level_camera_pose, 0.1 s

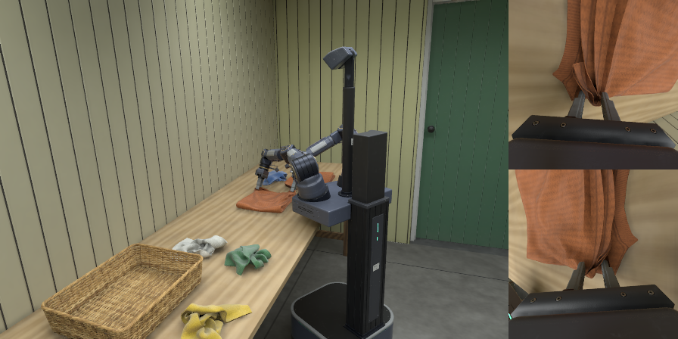R 202 772 2164, -36 83 -42, 25 52 82, 30. L -11 773 2255, -32 90 -31, -30 -40 -86, 30. Base. Camera 1612, -1 28 96, 100 5 0
R551693791464583458525552582030 L497693814468590469470460414030 B500500500

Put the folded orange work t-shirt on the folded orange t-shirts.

R551692792464584459525551582030 L497692814469590470470460413030
